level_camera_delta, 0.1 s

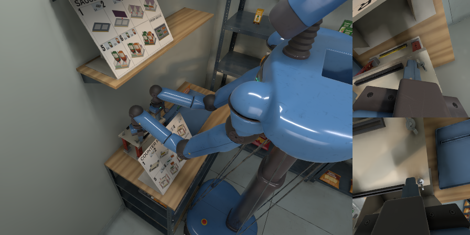R -98 946 886, 1 100 0, 57 0 82, 0. L -191 950 720, -1 100 0, -93 -1 -37, 0. Base. Camera 1984, 2 73 69, 100 -2 0

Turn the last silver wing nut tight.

R488504514500500500501 L506500473500500499500 B500500500
